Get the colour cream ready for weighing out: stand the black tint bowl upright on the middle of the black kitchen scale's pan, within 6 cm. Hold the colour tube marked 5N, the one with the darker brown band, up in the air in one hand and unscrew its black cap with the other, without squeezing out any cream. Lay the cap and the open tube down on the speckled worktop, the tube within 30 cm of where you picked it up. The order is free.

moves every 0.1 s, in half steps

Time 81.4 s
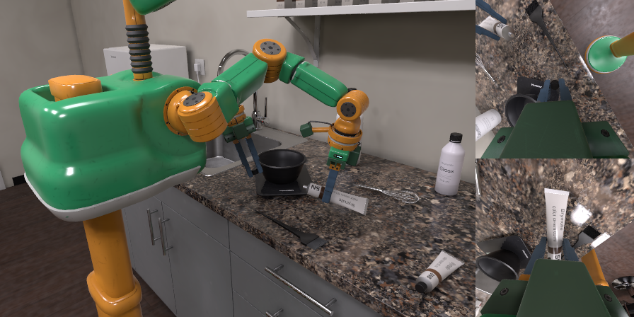C522 R550603441489598519463514408033e514523449 L507598467531594487406528481016e461567510

R499526496476492487500 L440544546516506534500e492468531
R499532496480494488500 L445546542514506533500e493472527
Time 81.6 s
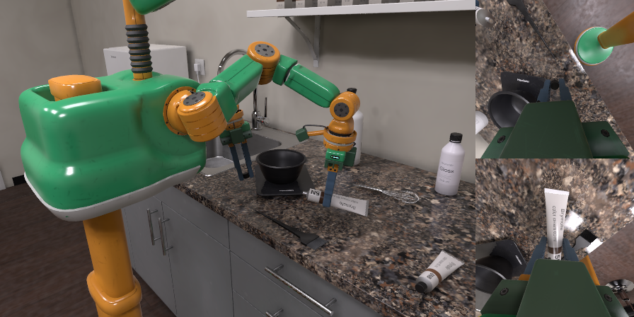C522 R550606441494599510466507406033e510525453 L501603472519598492403517484016e459564514

R499544496487496493500 L453554534513504527500e491488517
R498552498491496496500 L465560526510504520500
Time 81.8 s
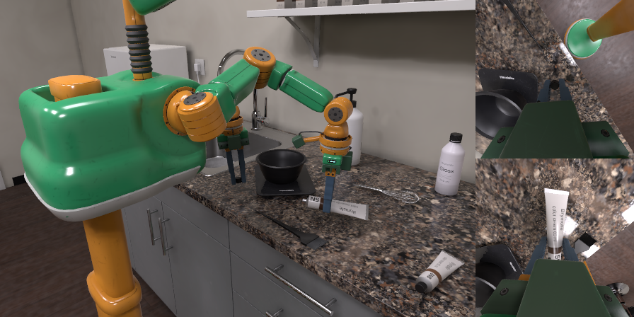C522 R550610440496600504468503405033e509528454 L496609476508600496401508486016e458562516

R498550498494498497500 L477560516507504516500
R498540500497498495500 L484552509504502509500
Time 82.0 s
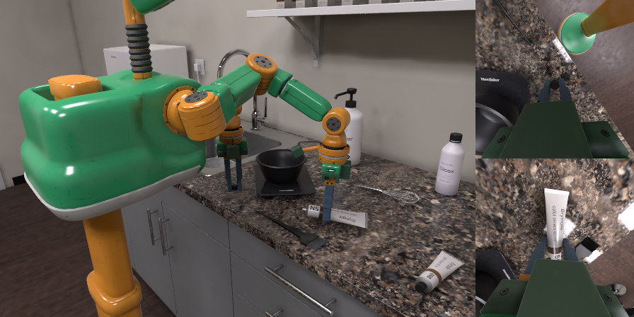C522 R550616440497600501469500405033e509532455 L494616478502600499401501488016e457564515

R498526500 L491534504
R496514499 L494518501502500500500
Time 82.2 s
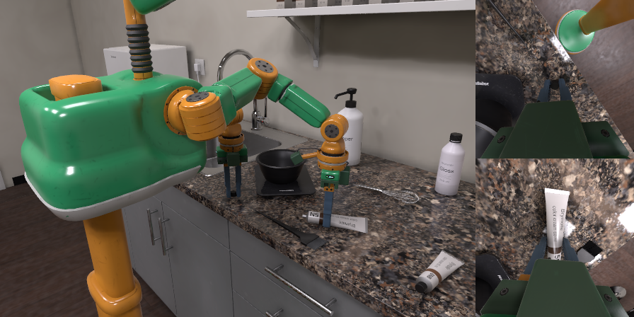C522 R551619440499600501470500405033e510534455 L493620479500600500401500488016e456566515

L496508499
hold
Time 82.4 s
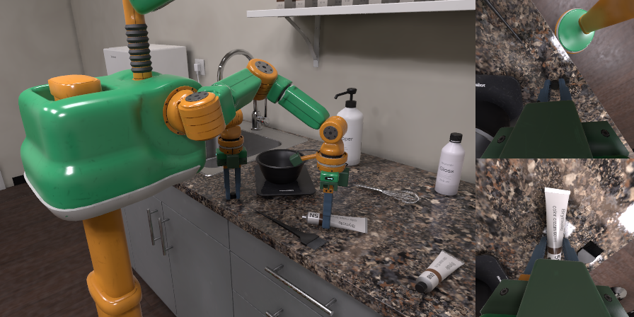C522 R550620440499600501470500405033e510534455 L493621479500600500401500488016e456567515

hold
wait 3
L500500498
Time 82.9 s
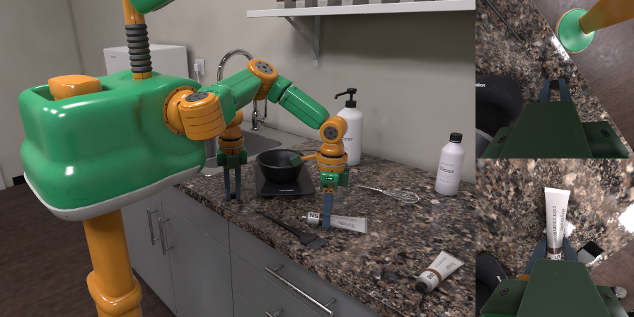C522 R550620440499600501470500405033e510534455 L493621479500600500401500488016e456567515

hold
hold
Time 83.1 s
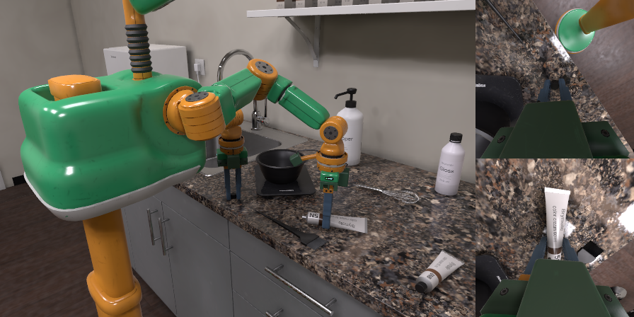C522 R550620440499600501470500405033e510534455 L493621479500600500401500488016e457567515

L498498500
hold
L498500500
L498502500
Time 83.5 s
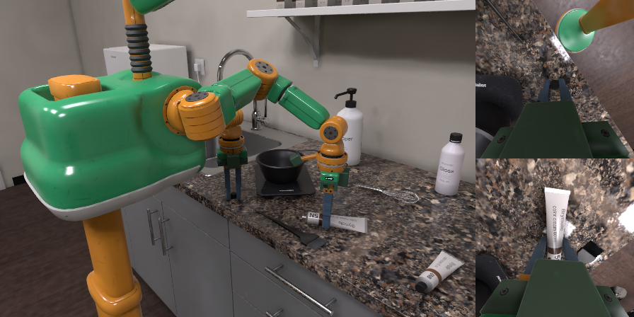C522 R550620440499600501470500405033e510534455 L493621479500600500401500488016e457567515

R498500498500500500521 L498504500500500500516
hold
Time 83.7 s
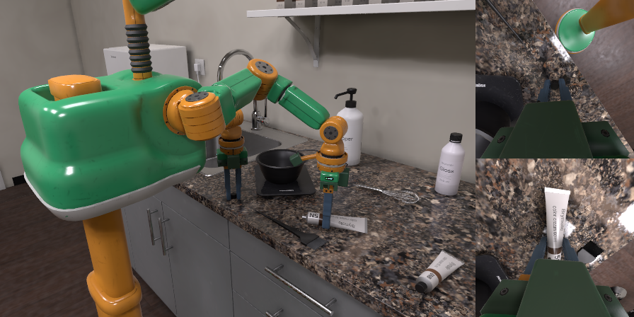C522 R550620440499600501470500405033e510534455 L493621479500600500401500488017e457567515

hold
hold
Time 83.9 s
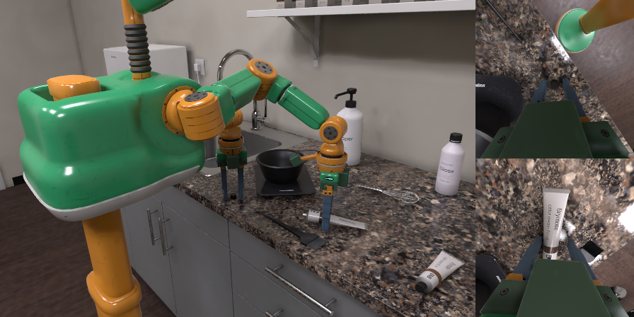C522 R550620440499600501470500405054e510534455 L493621479500600500401500488032e456567515

R502492500500498500500 L500492500
R507470497500494500500 L500470500
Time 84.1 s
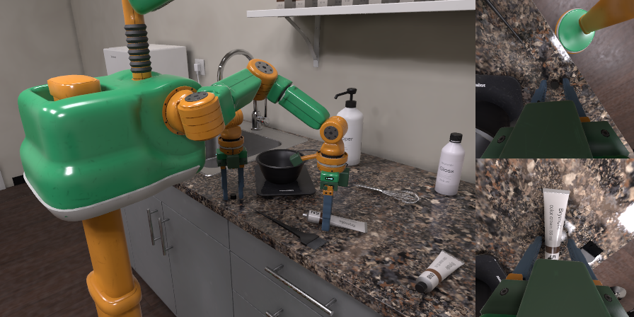C522 R551619440499600501470500405054e510534455 L493621479500600500401500488032e457566515

R513444496500490500500 L496444497e513468509
R522426492500482500500 L488420498e515440519
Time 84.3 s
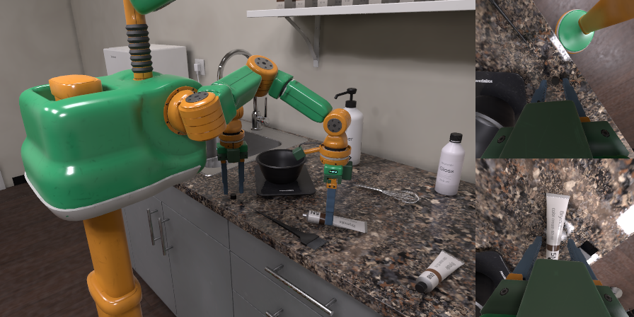C522 R552614440498600501473500404054e509531455 L493615479500600500401500488032e458563516

R531418488500476500500 L478408498e511418527
R541418488500474500500 L464410499498500500500e501408529
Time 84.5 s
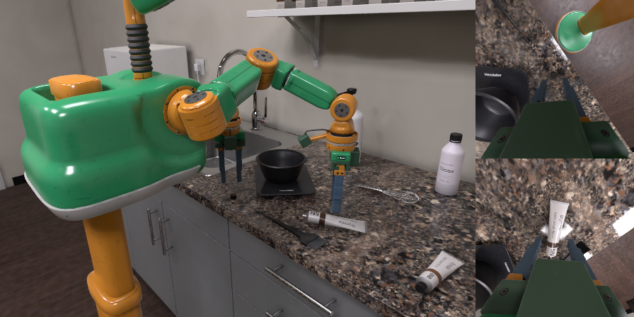C522 R556605439498600501482500402054e511527453 L491606479501600500401501488032e459555518

R541432488500478500500 L462428499e494422521
R522462492500488500500 L476462499500500502500e494460511
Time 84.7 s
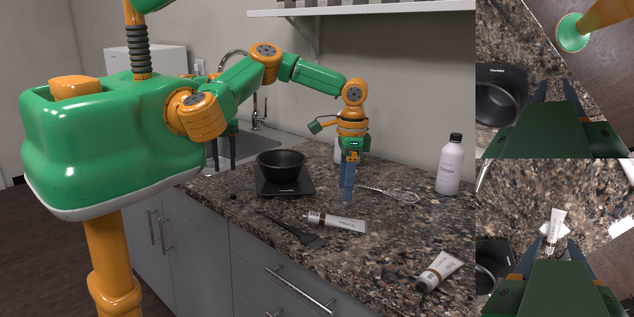C522 R560597437498600500490500400054e513524450 L487598479501600500401501488032e458546521

Le500486502
hold
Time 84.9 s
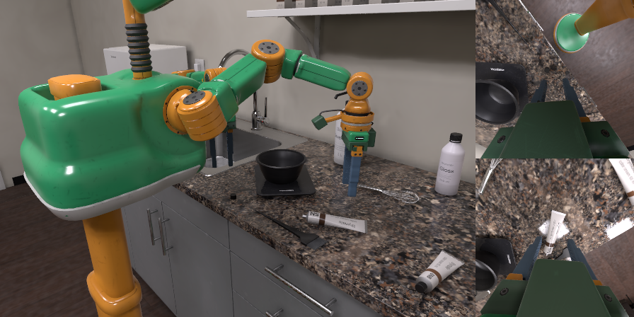C522 R561596437498600501492500400054e514524449 L486596479501600500401501488032e458545521

R498500500
hold
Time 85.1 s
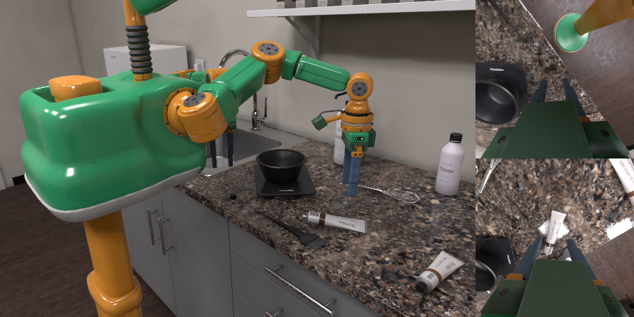C522 R561596437498600500492500400054e514524449 L486596479500600500401500488032e458544521

hold
hold
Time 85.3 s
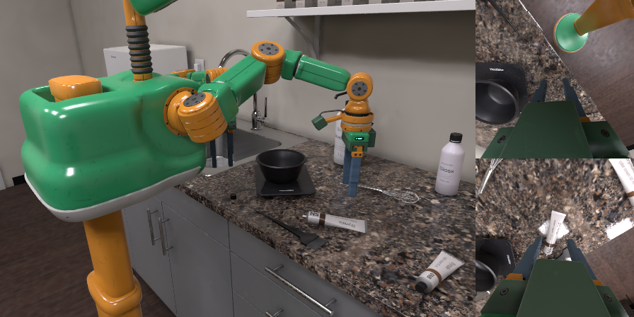C522 R561596437498600500492500400054e514524449 L486596479500600500401500488032e458544521

hold
hold
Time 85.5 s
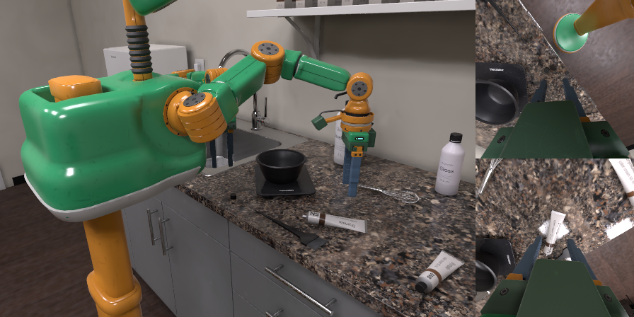C522 R561596437498600500492500400054e514524449 L486596479500600500401500488032e458544521

hold
hold
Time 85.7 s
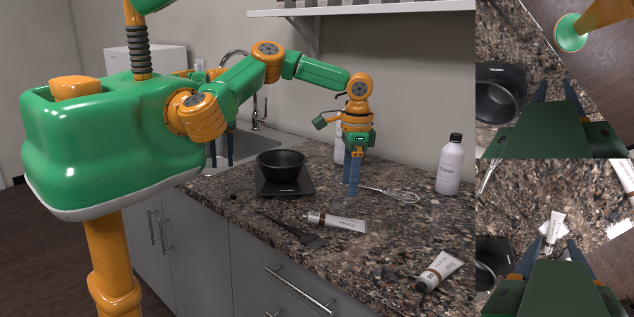C522 R561596437498600500492500400054e514524449 L486596479500600500401500488032e458544521

done
